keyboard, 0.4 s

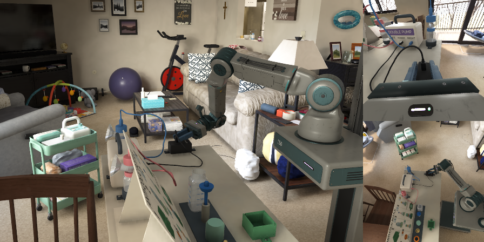R -9 533 1400, -83 27 -50, -52 0 86, 32. Base. Camera 599, 0 31 95, 100 -1 0

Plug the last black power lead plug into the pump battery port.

> d37 r16 w22
